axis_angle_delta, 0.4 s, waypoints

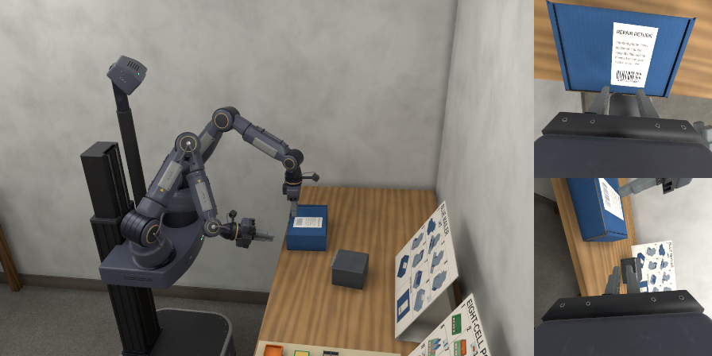R 491 -43 116, 90 30 -31, 35 -9 93, 10. L 557 149 123, 0 -1 -100, 5 -100 1, 49. Base. Camera 816 -1514 1127, -19 87 -45, 98 19 -6

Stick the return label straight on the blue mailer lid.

right position: -4.4 -2.9 1.0; rotation: 0.39 0.80 -0.45 32.0; gripper: 6.0
left position: -7.5 5.7 3.9; rotation: 0.81 0.57 0.10 0.3; gripper: 6.0
base: 0.0 0.0 0.0
